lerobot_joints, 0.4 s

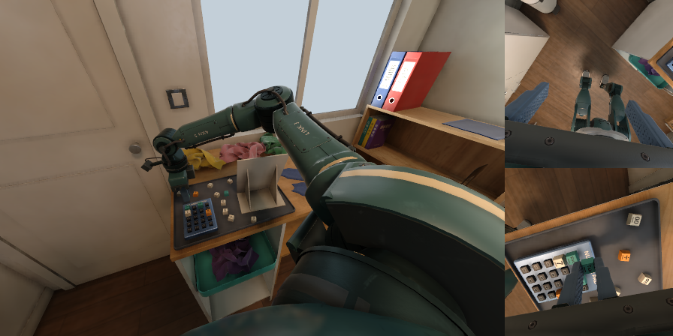R joints 103 35 -119 81 -76 71 -19, 539 -222 75, 1 -1 -100, 86 -50 1, 18. L joints 138 42 -109 106 -53 95 -120, 380 170 335, 0 0 -100, 0 -100 0, 110. Torso joints 454. Base. Head -48 36. Camera 88 -65 498, 54 -60 -59, -74 -67 0
{"right_j1.pos": 102.6, "right_j2.pos": 34.9, "right_j3.pos": -118.9, "right_j4.pos": 80.9, "right_j5.pos": -76.2, "right_j6.pos": 70.7, "right_j7.pos": -18.8, "right_grip.pos": 16, "left_j1.pos": 137.7, "left_j2.pos": 41.7, "left_j3.pos": -108.7, "left_j4.pos": 106.3, "left_j5.pos": -52.9, "left_j6.pos": 94.9, "left_j7.pos": -119.7, "left_grip.pos": 100, "t1.pos": 454.2, "forward.pos": 0.0, "left.pos": 0.0, "turn_left.pos": 0.0, "pan.pos": -48.0, "tilt.pos": 36.1}

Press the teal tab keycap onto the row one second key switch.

{"right_j1.pos": 103.1, "right_j2.pos": 38.8, "right_j3.pos": -120.1, "right_j4.pos": 88.9, "right_j5.pos": -78.8, "right_j6.pos": 69.3, "right_j7.pos": -17.3, "right_grip.pos": 13, "left_j1.pos": 137.8, "left_j2.pos": 41.7, "left_j3.pos": -108.7, "left_j4.pos": 106.4, "left_j5.pos": -52.9, "left_j6.pos": 94.9, "left_j7.pos": -119.7, "left_grip.pos": 100, "t1.pos": 454.2, "forward.pos": 0.0, "left.pos": 0.0, "turn_left.pos": 0.0, "pan.pos": -47.9, "tilt.pos": 36.1}
